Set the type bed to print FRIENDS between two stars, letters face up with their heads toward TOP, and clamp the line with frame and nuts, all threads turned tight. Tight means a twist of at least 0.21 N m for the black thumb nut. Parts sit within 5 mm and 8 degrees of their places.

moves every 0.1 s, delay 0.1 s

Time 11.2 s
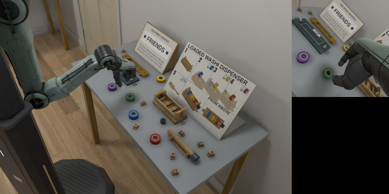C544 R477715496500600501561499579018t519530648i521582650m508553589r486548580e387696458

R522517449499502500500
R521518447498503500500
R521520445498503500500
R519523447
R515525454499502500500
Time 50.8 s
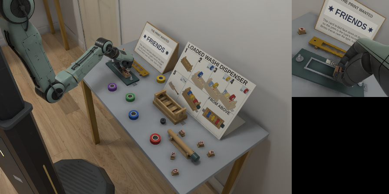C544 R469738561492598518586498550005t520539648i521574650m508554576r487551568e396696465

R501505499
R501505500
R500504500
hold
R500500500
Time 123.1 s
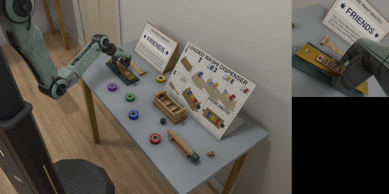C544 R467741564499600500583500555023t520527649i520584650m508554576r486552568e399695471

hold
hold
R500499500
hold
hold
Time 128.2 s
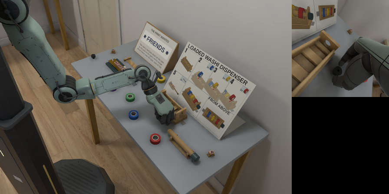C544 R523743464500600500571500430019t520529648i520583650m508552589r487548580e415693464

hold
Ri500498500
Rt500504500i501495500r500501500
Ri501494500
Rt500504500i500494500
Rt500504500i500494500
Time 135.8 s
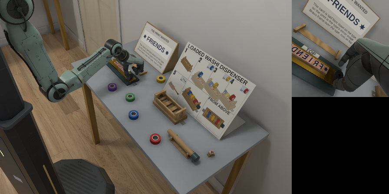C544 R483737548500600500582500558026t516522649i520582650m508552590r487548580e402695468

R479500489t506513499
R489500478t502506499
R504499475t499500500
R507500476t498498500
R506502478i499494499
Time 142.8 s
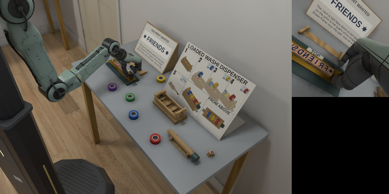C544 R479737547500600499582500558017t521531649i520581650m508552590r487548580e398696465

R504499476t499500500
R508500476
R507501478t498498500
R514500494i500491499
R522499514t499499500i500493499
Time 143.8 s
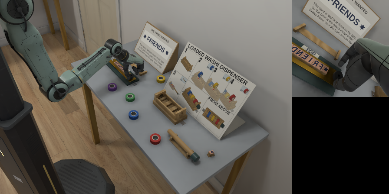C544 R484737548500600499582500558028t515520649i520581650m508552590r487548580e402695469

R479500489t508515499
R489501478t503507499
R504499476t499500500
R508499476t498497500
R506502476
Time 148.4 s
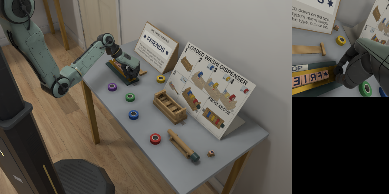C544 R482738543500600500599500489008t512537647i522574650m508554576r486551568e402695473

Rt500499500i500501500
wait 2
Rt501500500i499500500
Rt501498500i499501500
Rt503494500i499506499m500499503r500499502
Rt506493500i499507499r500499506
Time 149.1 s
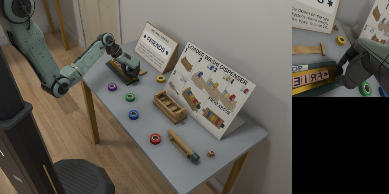C544 R482738543500600500599500488014t512533648i521578650m508553576r487551568e402694473

Rt506496501i499506500m500498509r500497508
Rt504499501i499502501m500499509r500498508
R500500500500494500500t502501501m500500508r500499506
R500500500500487500500m500502504
R500500500500479500500t501501500i500499500m500501502
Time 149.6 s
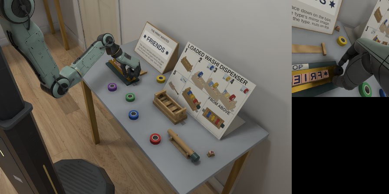C544 R482738543500600500600500497020t518529649i520584650m508552588r487548579e401695471

R499499500500472500500m500500502r500500501
R500499500500469500500
R500500500501470500500
R500500500501471500500
R500499500501471500500
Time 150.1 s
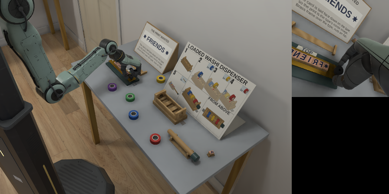C544 R482737543500600499586500551019t519530649i520583650m508552589r487548580e398696465

R500500499501472501500
R500501499501472501500
R501500500501473500500
R501499500500478500500
R500500500500484500500t500502500i500496500
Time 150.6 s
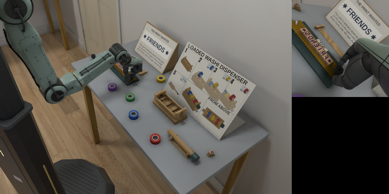C544 R482737543500600500551500586019t519530649i520583650m508552589r487548580e402695466

R499500500500492501500t500505500i500494500
R500500500500498501500i500493500
Rt500504500i500493500
R500500500t500504500i500496500
Rt501506499i502491498r500500499
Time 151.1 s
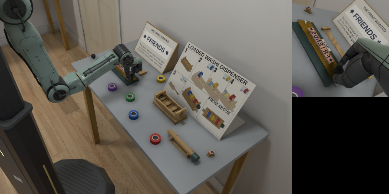C544 R482737543499600500544500590010t519535649i521576651m508552589r487548579e404695467

Rt502517495i503481493m500500497r500500497
Rt503527490i505471488m500499496r500500496
Rt503529489i505470487
Ri506469488m500500496r500500497
R499499500500503500500m500500496r500500497
R500500500500511500500m500500496r500500497
R500500500500518500500m500500496r500501497
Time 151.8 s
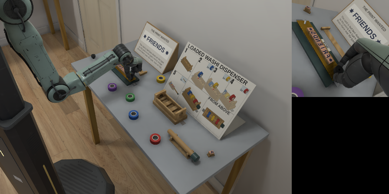C544 R482737543499600500551500586008t519536648i521574650m508552582r487549573e402695466

R499499499500521500500t504529490m500500496r500501497
R500500499500522499500
R501500499499522499500t509529490m500501497r500501497
R501499498499522500500
R501500497499523500500
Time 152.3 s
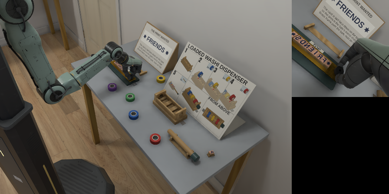C544 R482737544499600500581501559007t511537648i521573650m508553577r487550569e398696465

R501500497499523500500t515529490i505472488m500501499r500502499
R500499496499523500500
R500499496499523500500t519529490m500501499
R500500496499523500500
R499499496499521500500t520530490
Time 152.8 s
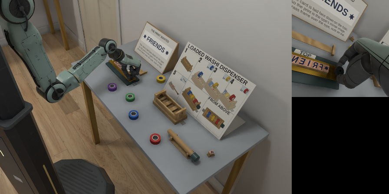C544 R482738544499600501597501525007t509537647i524572650m508554576r486552568e399695468

R499499496499512500500t522530490
hold
Rt524530489
hold
R500499499500500500500t525530489
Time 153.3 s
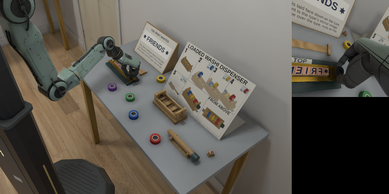C544 R482738544500600501599500512007t509537647i524572650m508554576r486552568e400695469

hold
hold
hold
R500500500500500500500
hold
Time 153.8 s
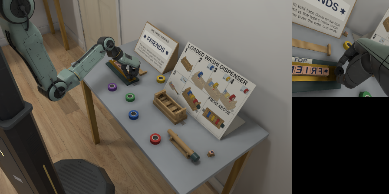C544 R482738544500600502599500514007t509537647i524572650m508554576r486552568e399695468

hold
hold
Rt520527491i501477491
Rt510511498i500490497
Rt501500500i501500500
Rt501499500i501501500
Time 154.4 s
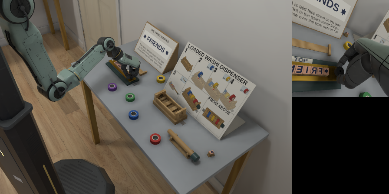C544 R482738544500600502599500514008t508536647i524573650m508554576r486552568e399695468

hold
Rt502499500i499501500
Rt502498500i499502500
Rt504494501i498506500m500499503r500499502
Rt509492501i498510499m500499507r500497507
Rt508495501i496509499m500500507r500497508
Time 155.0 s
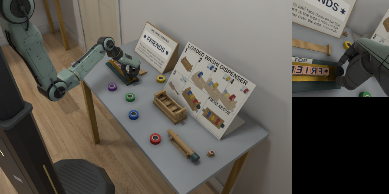C544 R482738544500600502599500513018t513529648i523580650m508553579r487551570e400695468

Rt506499501i497504500m500500507r500498508
Rm500500506r500499505
R500499500m500500503r500500503
R500491500499502500500t501501500i500499500m499500503
R499482501t501499500i499500500r500500501
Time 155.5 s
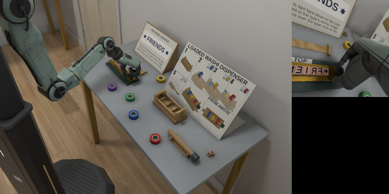C544 R482736544500600501599500512021t519528649i520584650m508553587r487549579e400695469

R493482507500498500500i500501500
R484486514501495500500m500500501
R473491523500492500500m500500501
R463495532500489500500
R458497537500488500500
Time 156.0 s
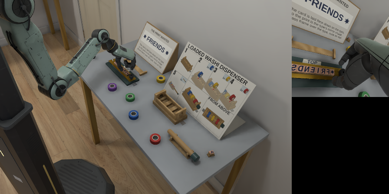C544 R471729554501600501597499523023t519527649i520586650m508553589r487548579e399695471

R456499539500488501500
R454500540500487501500
R455500539500487501500
R455500539500487501500
R455500539500487501500
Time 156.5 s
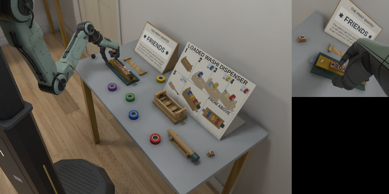C544 R447729576500600500589500546023t519527649i520586650m508553589r487548580e397694478

R455501540500487500500
R455503539500487500500
R459506536501488501500
R464509532501489501500
R474512522500492501500
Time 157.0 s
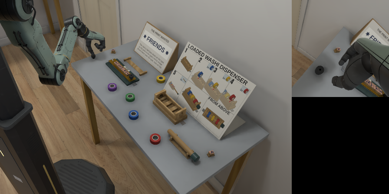C544 R424731596501600500576500565023t519527649i520586650m508553589r487548580e395691490

R485513513501496501500
R494510506
hold
hold
R500500500500500500500
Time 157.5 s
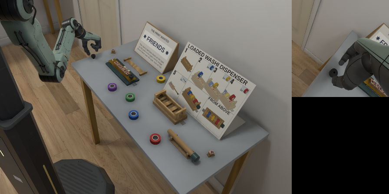C544 R420735600500600501574500567023t519527649i520586650m508553589r487548580e394691491

hold
R501504500
R501509500500499500500
R501513500
R501514501t500502500i499499500
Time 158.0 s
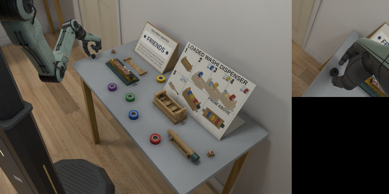C544 R420739600500600500573500568023t519527649i520586650m508553589r487548580e394691491

R500513500t500503500i499498500
R500509500500500500500t500507499i500494499m500500498r500500498
R500505500t500501500i500499500m500500501r500500501
Rt500499500i500499500m500500501r500500501
R500500500t500497500i500501500r500500501
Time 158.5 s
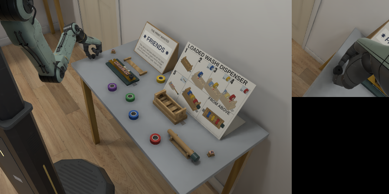C544 R420743600500600500573500568019t519530649i520583650m508552589r487548580e394691491

Rt500502500i500497500
Rt500505500i500495500
hold
Rt500505500i501495500
Rt500504500i501495500
Rt500499500i500498500
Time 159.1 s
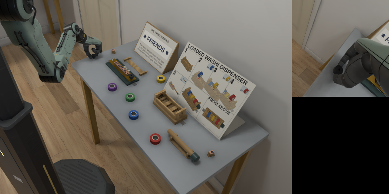C544 R420743600500600500573500568011t519535649i521578650m508552589r487548580e394691491

Rt500503499i500497499r500500499
Rt501507498i501493498m500500497r500500497
Rt501511497i501491497m500500496r500500496
hold
Ri501491498m500500496r500500497
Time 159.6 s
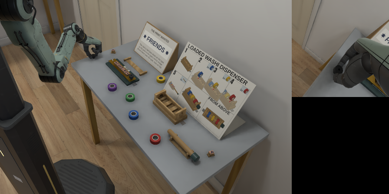C544 R420743600500600500573500568009t520536648i521577650m508553586r487548576e394691491

Rm500500496r500500497
Rm500500496r500500497
Rm500500496r500501497
Rm500500496r500501497
hold
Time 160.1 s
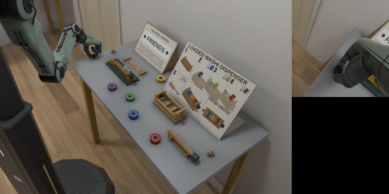C544 R420743600500600500573500568009t520536648i521577650m508553580r487549572e394691491

Rm500500497r500501497
R500500499
Rm500501498r500501498
hold
hold
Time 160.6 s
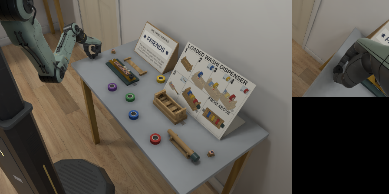C544 R420743600500600500573500568010t520536648i521577650m508554576r487551568e394691491

R501487500r500501499
R504474498500501500500
R516470493500502500500
R529472487500504500500
R543479481500506499500
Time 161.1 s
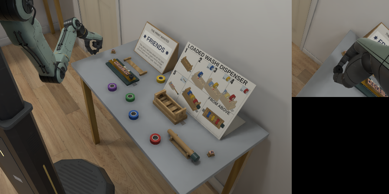C544 R427731597500600501576499565010t520537648i521577650m508554576r487552567e396691490

R553489477501507499500
R551498477501506499500
R543503480500505499500
R528508487500504499500
R514511494
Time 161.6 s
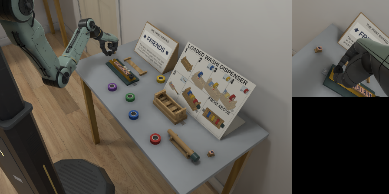C544 R451731586501600502582498557010t520537648i521577650m508554576r487552567e400692484

R505508498500501499500
hold
hold
hold
R499502501501500499500
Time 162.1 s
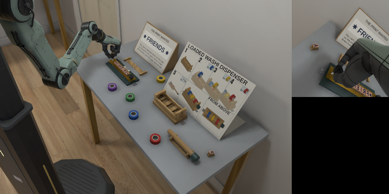C544 R452732585502600502582497557010t520537648i521577650m508554576r487552567e400692484

R499504501
R500505501
R500505500
R500506500
R500507500
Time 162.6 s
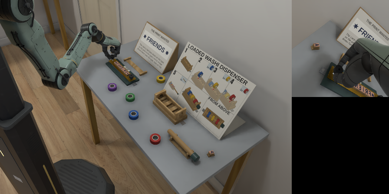C544 R452735586503600503582496557010t520537648i521577650m508554576r487552567e400693483

R500505500
R500504500
hold
hold
hold
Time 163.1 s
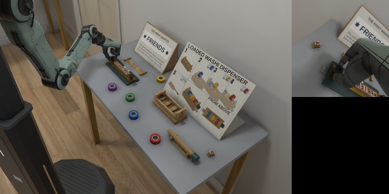C544 R452737586503600503582496557012t519535648i520579650m508554576r487552567e400693483

Rt500504499i501495499
Rt499500500i500499500
Rt500499500i500501500
hold
Rt501499500i500501500
Ri500501500
Rt500497500i499503500
hold
Rt500498500i500502500m500500502r500499503
Rt500499500m500500507r500497507
R498500504499500500500t500499500r500497508
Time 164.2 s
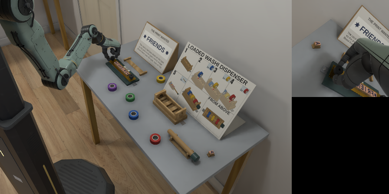C544 R452737586503600503582496557017t519532648i520582650m508553579r487550570e400693483

R493501512498499502500m500499509r500498507
R489501512498499502500r500500505
R489501503m500499505r500500504
R495500492m500500503
R505499482
